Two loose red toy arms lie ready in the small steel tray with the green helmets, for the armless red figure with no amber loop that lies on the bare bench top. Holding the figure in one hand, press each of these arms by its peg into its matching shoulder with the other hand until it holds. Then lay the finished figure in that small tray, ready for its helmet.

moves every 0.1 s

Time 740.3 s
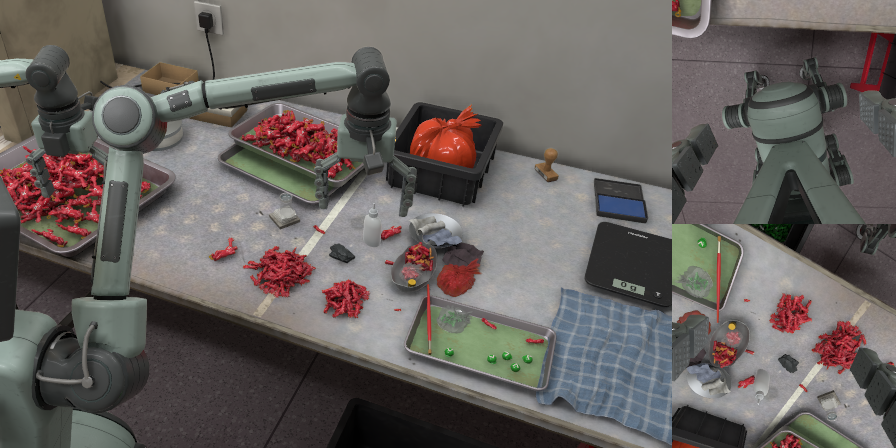C540 R514673470500600500401500514116e430626458 L394683487500600500599500487116e310636483

R500500500500500500460
R500501501500497500460
R501502503500493499460
R502503506500488498460
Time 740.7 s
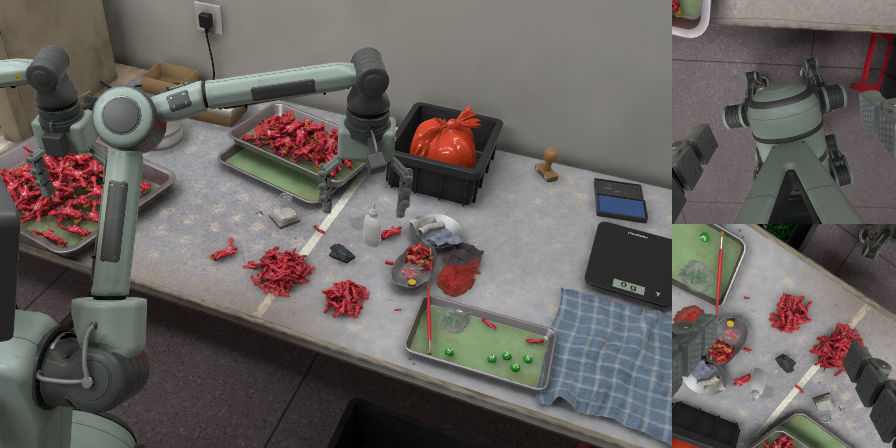C540 R514674471501600500400501506099e430626458 L394683487500600500599500487116e310636483

R503504509500484497460
R505506512501483497460
R506508515501482497460
R507511518500482497500e502501501
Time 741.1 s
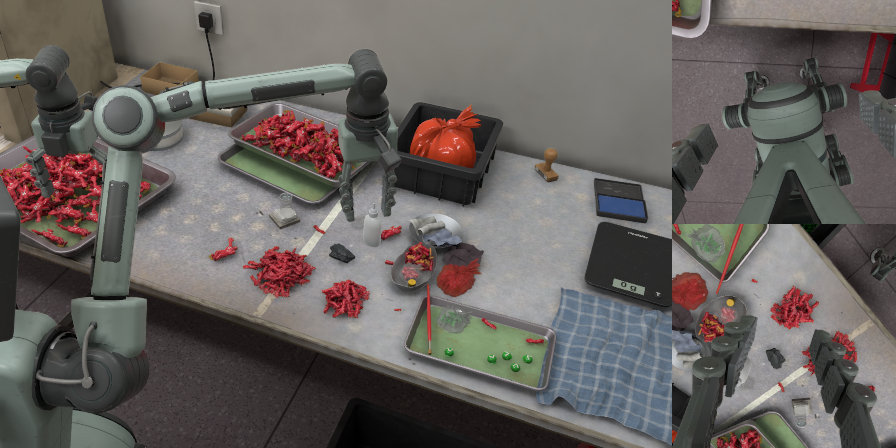C540 R516677477505600502402506479042e430626459 L394683487500600500599500487116e310636483

R508512522499483496500e504502502
R509514525499483496500
R510515527500482497500
R511517529500482497500
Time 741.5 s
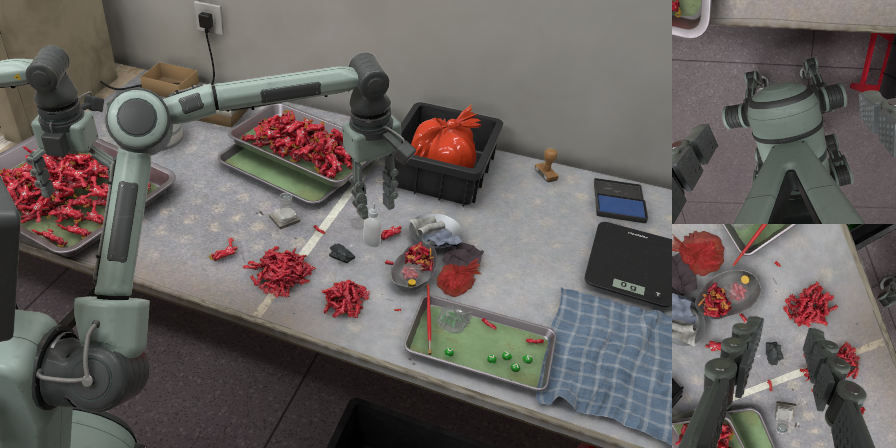C540 R520683488510599502412510454038e433628460 L394683487500600500599500487116e310636483

R512518531499482496500
R512519532499482496500
R512521533499482496500
R512522534499483496500e515513509
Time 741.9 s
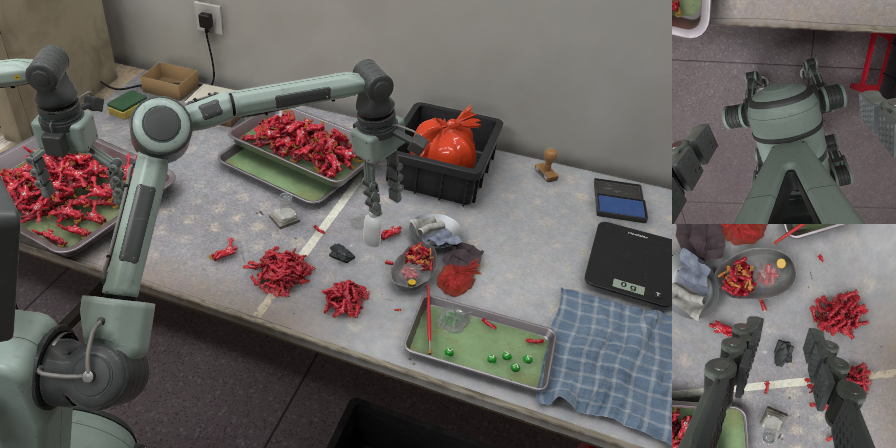C540 R526692503514599503429513431038e438634465 L394683487500600500599500487116e310636483

R512522534499483496500
R512523533498482496500
R512524534498482496500
R511524533498482496500
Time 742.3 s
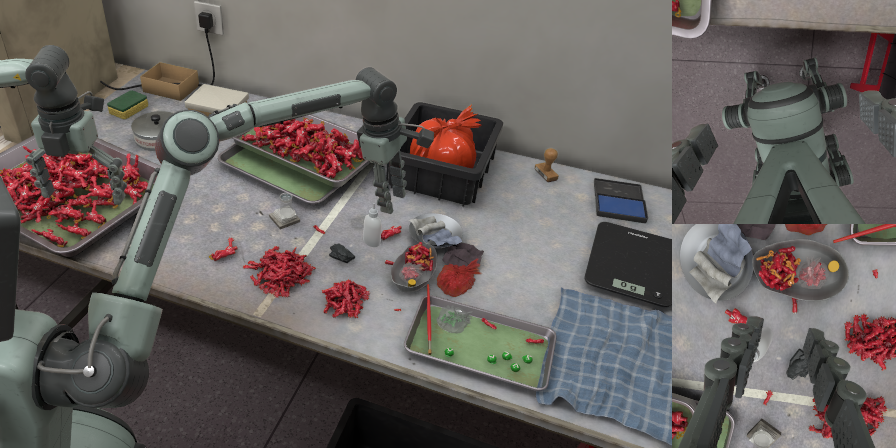C540 R531703518519598504451513414038e446643470 L394683487500600500599500487116e310636483

R510524531498483496500
R509524529498483496500
R508525527498482496500
R506524523498483496500
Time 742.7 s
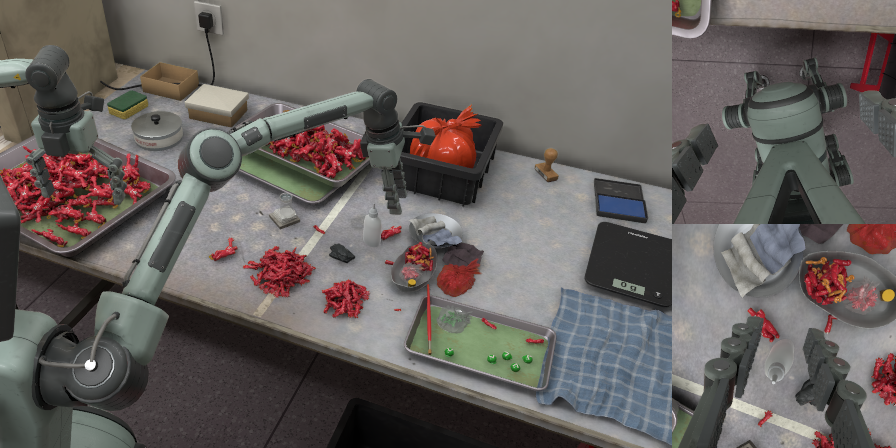C540 R535714530523597505477511403038e453653474 L394683487500600500599500487116e310636483

R503523518497483496500
R501523515497483495500
R500523513497483495500
R500523512496483496500
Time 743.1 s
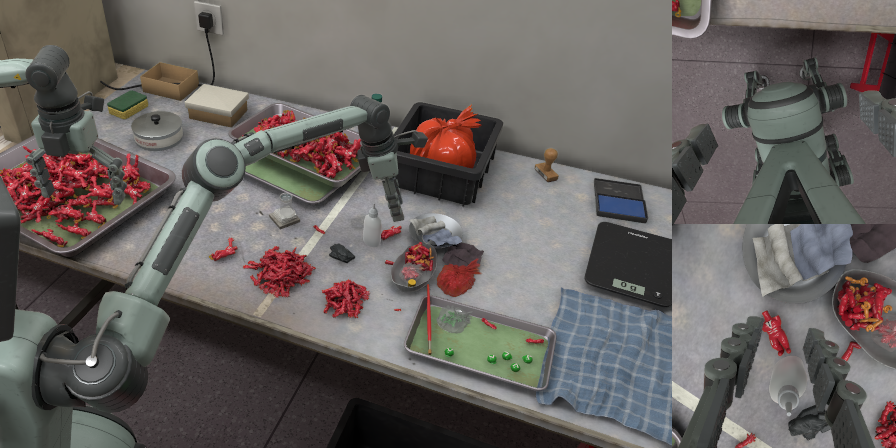C540 R535724537528596507503506400038e453660477 L394683487500600500599500487116e310636483

R501522512496483496500
R501518510497485496500
R500514508497488497500
R500508505498492498500
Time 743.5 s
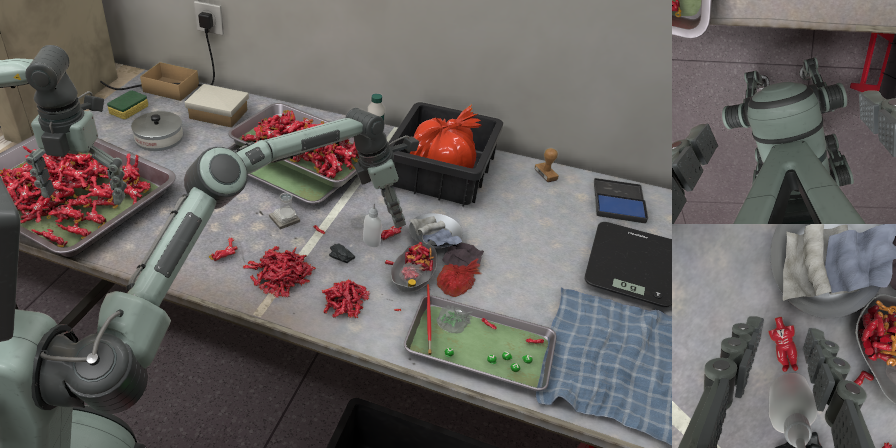C540 R535732541531595508524500403038e453665479 L394683487500600500599500487116e310636483

hold
hold
R500500500
hold
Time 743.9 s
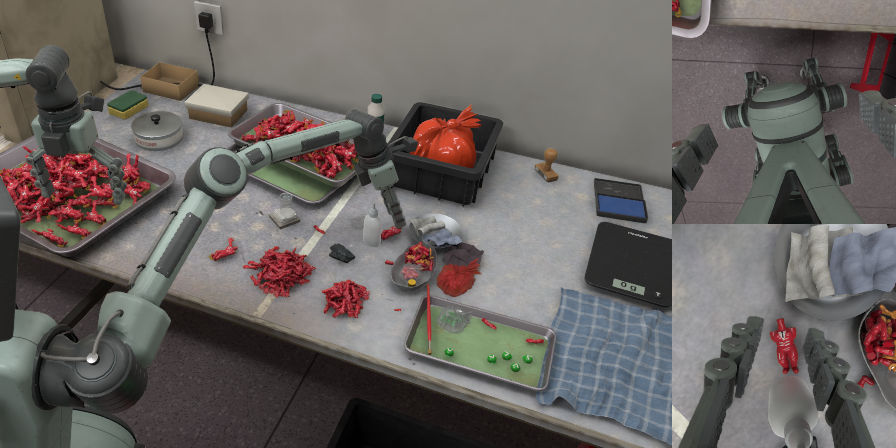C540 R535732541532595508525500403038e453666479 L394683487500600500599500487116e310636483

hold
hold
hold
R501506500e503500499
R500511500
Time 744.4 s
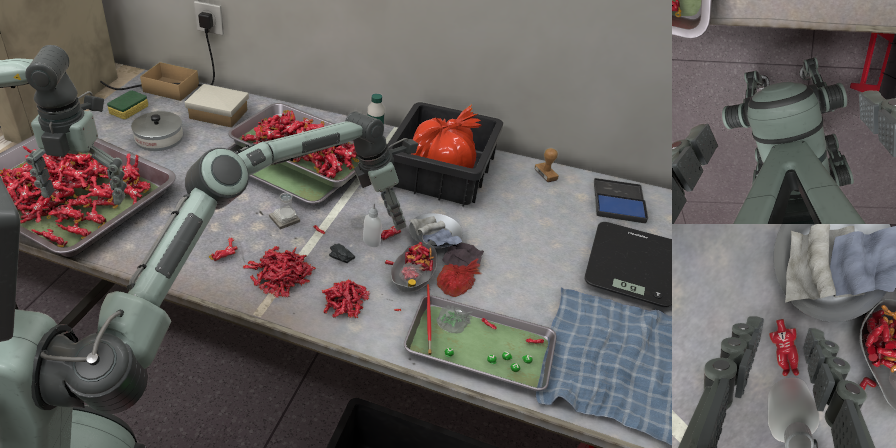C540 R535734541532595508525500403038e454666479 L394683487500600500599500487116e310636483

R500513500
R500513501
R500512501
R500510500
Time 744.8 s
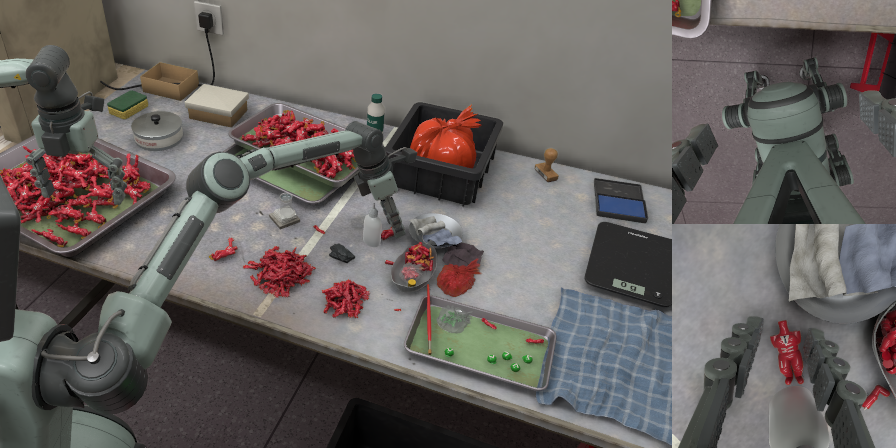C540 R535739541532595508525500403038e454668480 L394683487500600500599500487116e310636483

R500506500
hold
hold
R500500500500500500461
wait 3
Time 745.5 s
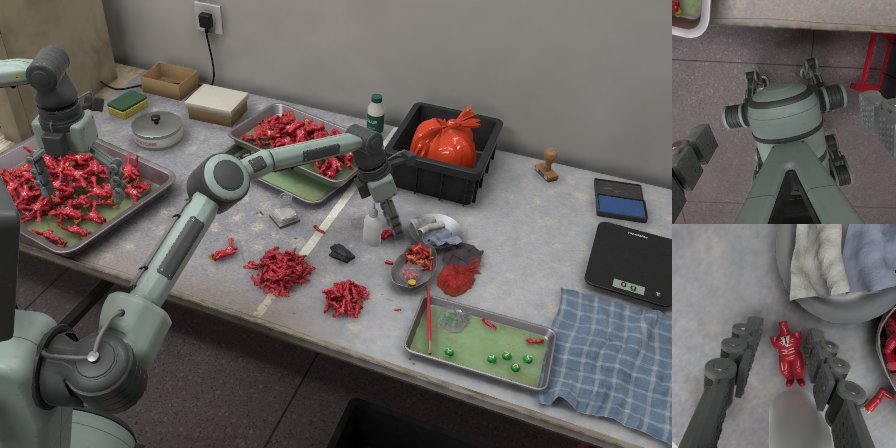C540 R535740541532595508525500403038e454669480 L394683487500600500599500487116e310636483

hold
hold
hold
hold
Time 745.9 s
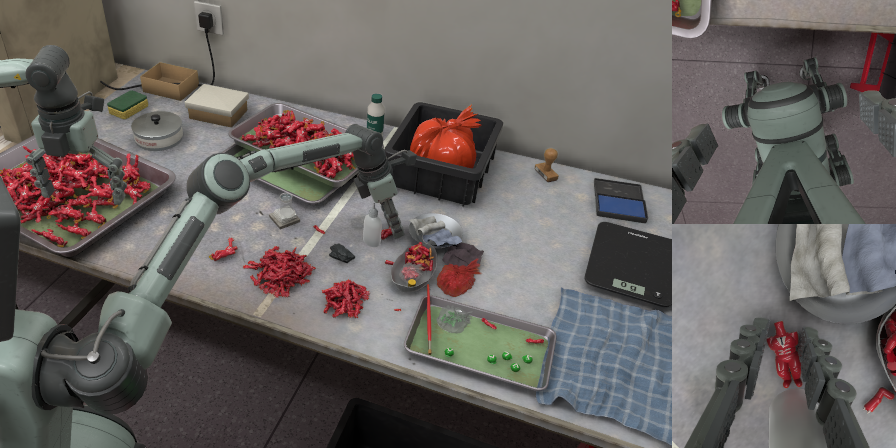C540 R535740541532595508525500403027e454669480 L394683487500600500599500487116e310636483

hold
hold
hold
hold
R500499500
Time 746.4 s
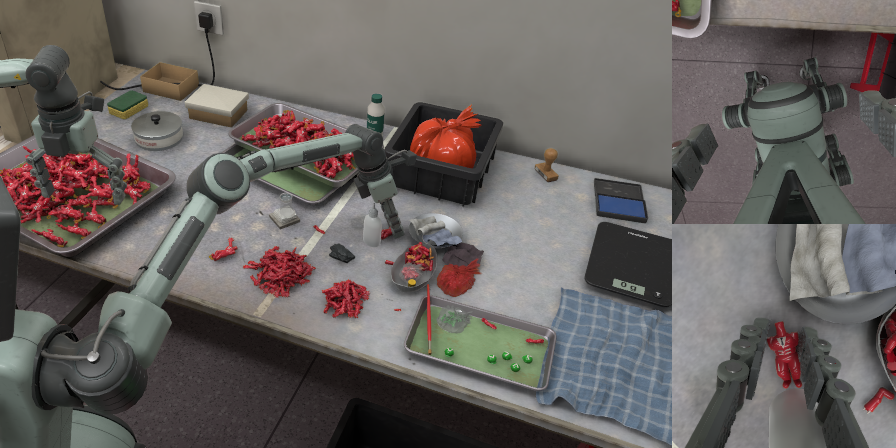C540 R535740541532595508525500403026e454669480 L394683487500600500599500487116e310636483

hold
hold
hold
R500494500 L502501500503502498460
R500488500 L504501501506504495460
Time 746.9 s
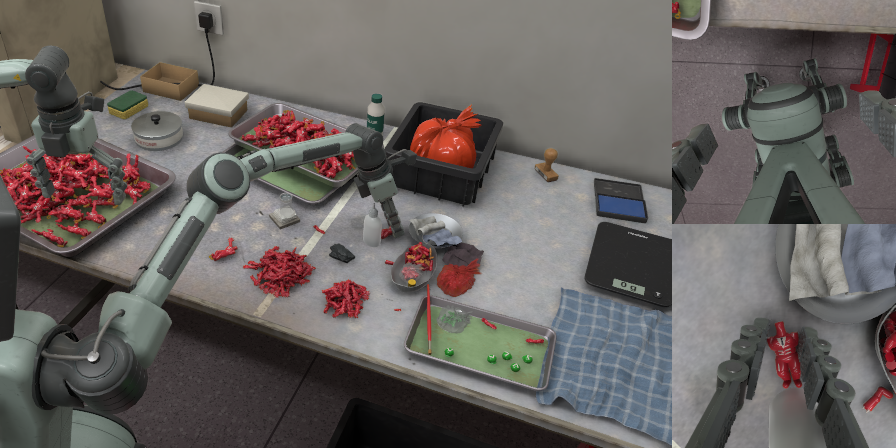C540 R536739541532595508525500403026e454668480 L394683487501600502599499485116e309636483

R499479500 L506501502509505493460
R499472499 L510503503511506492500
R499468498 L516506504512507492460
R497468496499500501500 L520507506513507492460
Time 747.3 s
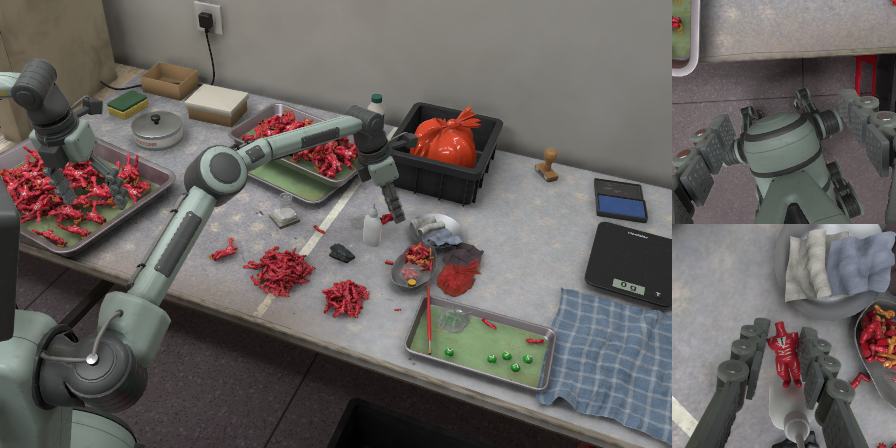C540 R535728541532594508525500403026e453663478 L399684489513598517597491475083e306636482

R492465489498500503500 L524507508513507492460
R488461483496499505500 L528508509513507492468e506499500
R483457480495499506500 L531510510513507492500e510498500
R481458480495499506500 L533510511514506492500
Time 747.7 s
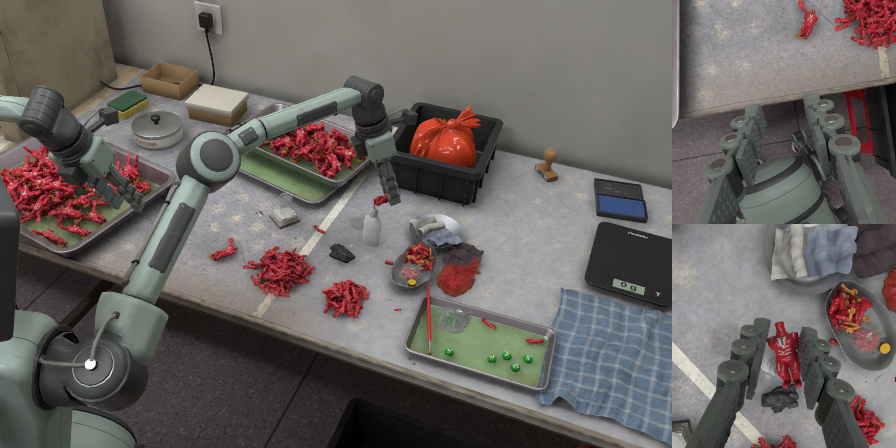C540 R530711534526597504526497404026e451654475 L411688493527590534592486463036e310636482

R477459482495499506500 L533511512514506493500
R474460483494499507500 L534511512514506493500
R469462485494498508500e495481489 L535511512515506493500
R464465486494498508500e492482490 L534511512515506493500
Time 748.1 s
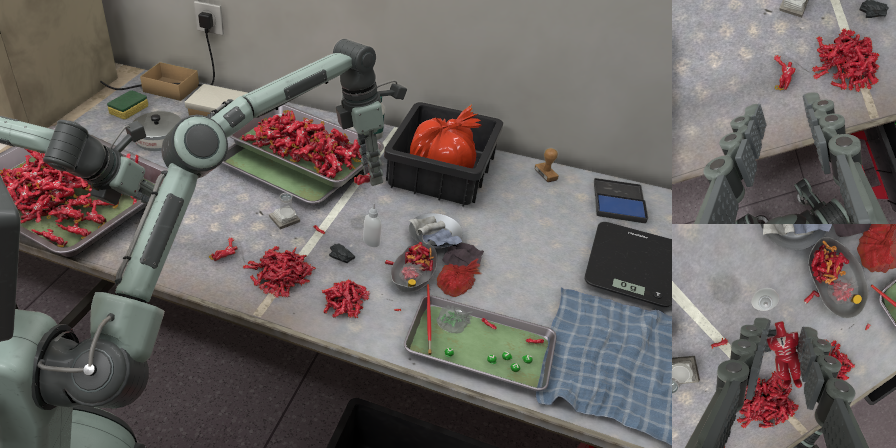C540 R519693527516599498529493405026e448644470 L426693498540578549586486452036e318636483

R459470488493499509500e491488493 L531511511515505494500
R455476491493499510500 L528511511515505494500
R452483494493498510500 L526510510516505494500
R449489496493498511500 L522508509516504494500
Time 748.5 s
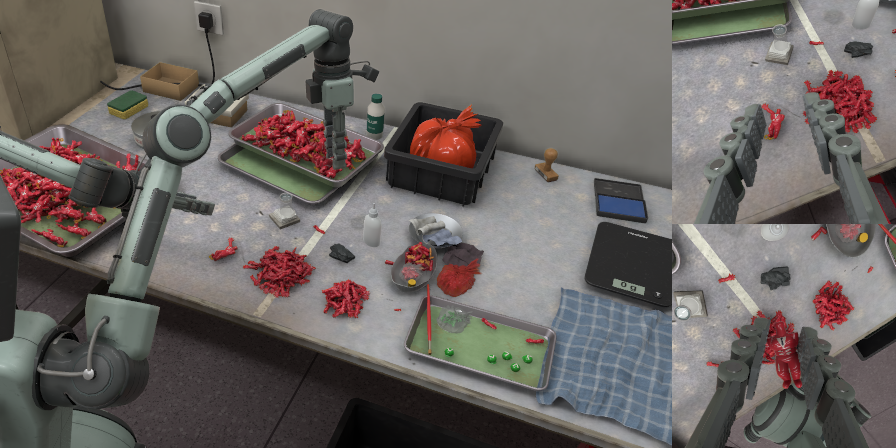C540 R500682523503599489533488406026e442639468 L439697502550561562581491442036e328637483

R448498500492498511500 L518507507516503495500
R449508503492498511500 L513506505515503495500
R450518504493498512500 L508505503512503496500
R453524502494498512500e484503505 L505503502509502497500
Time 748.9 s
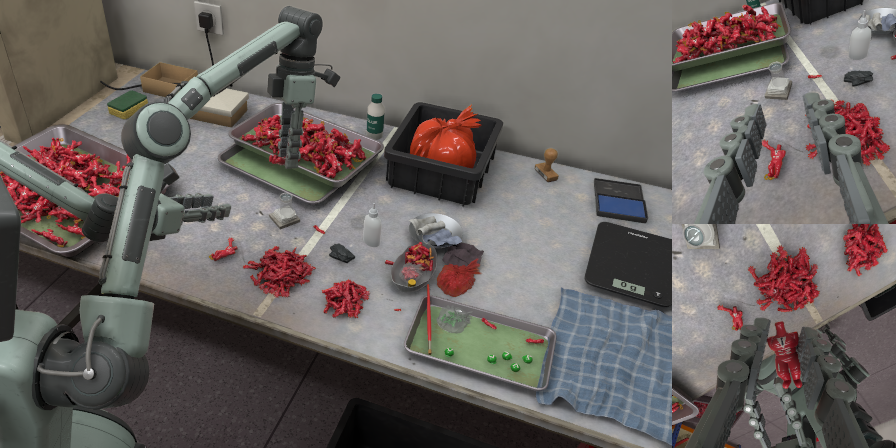C540 R477684523488597478538484409026e434639470 L445700505557542570578499437036e335639483

R459531497494498511500e483502504 L503501501505501498500
R465535493494499510500
R474535493495499509500
R483532494496499508500
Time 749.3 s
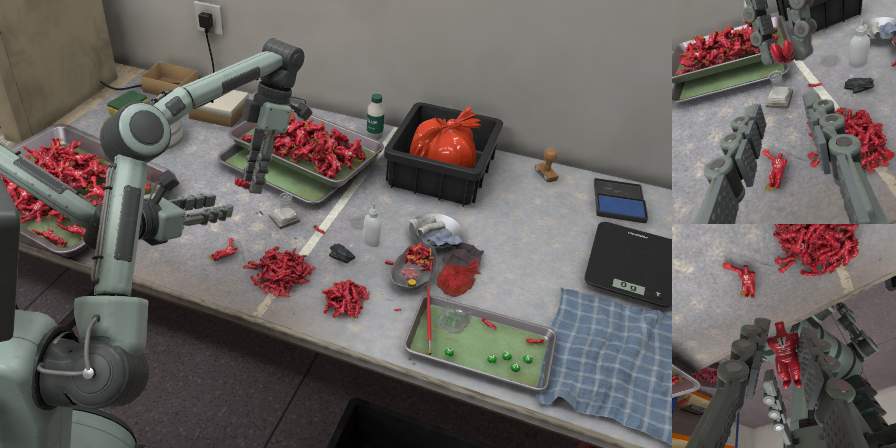C540 R462698521474592469542482411026e426641472 L446700505559538571577501436036e337640483

R490524495497499506500 L500500500
R494514497
R497506499
R499502500500500500500
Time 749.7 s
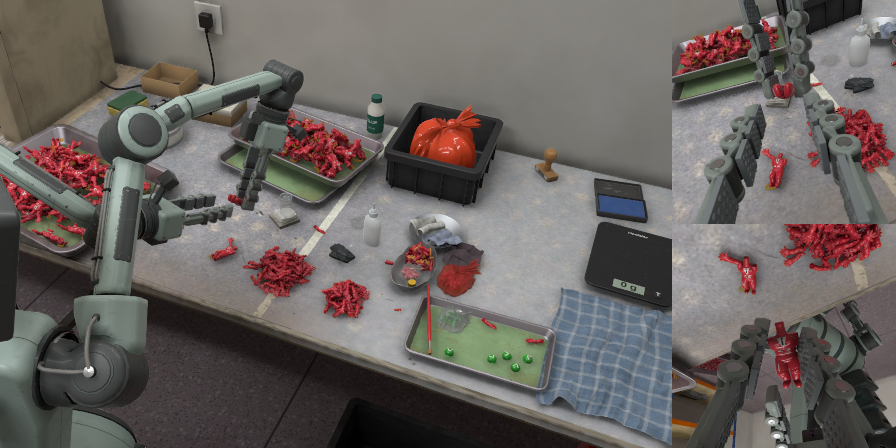C540 R459706519470589467544482412026e425643473 L446700505559538571577501436036e336640483

hold
hold
L502501502501500500500
L504503505501500499500
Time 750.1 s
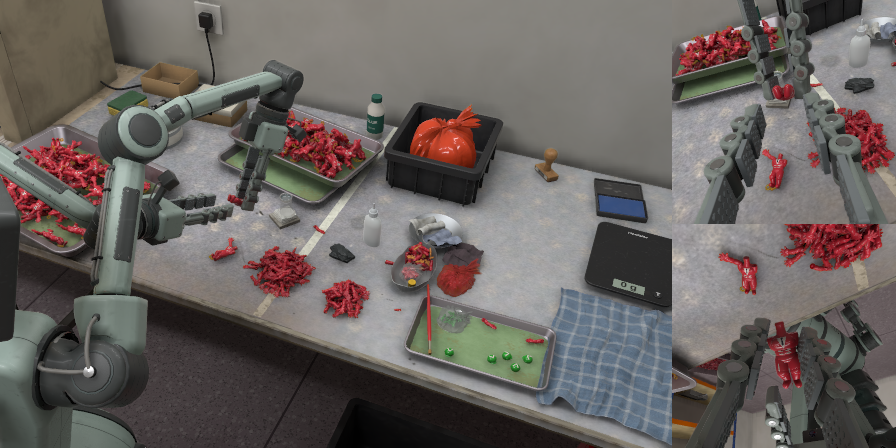C540 R459706519469589466544482412026e425643474 L446700505559538572577501436036e337640483

L506504507501500499500
L507505508
L508505509
L507504509
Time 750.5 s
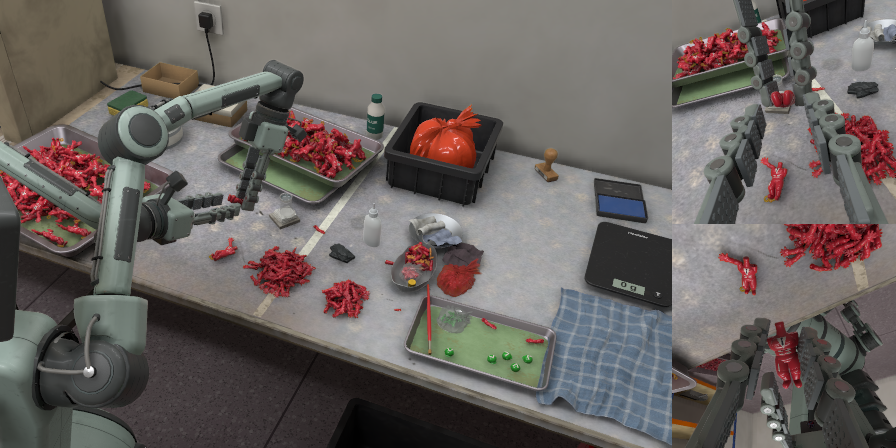C540 R459706519469589466544482412026e425643474 L449703509559537572577501436036e339643485

L505503507
L504503505
hold
hold
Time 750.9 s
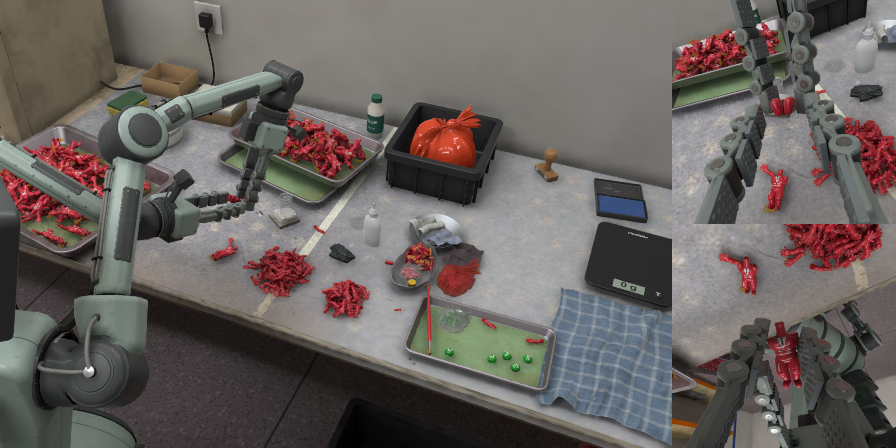C540 R459706519469589466544482412026e425643473 L451704511559537572577501436036e340644485

L500500500500500500464
hold
hold
hold
hold
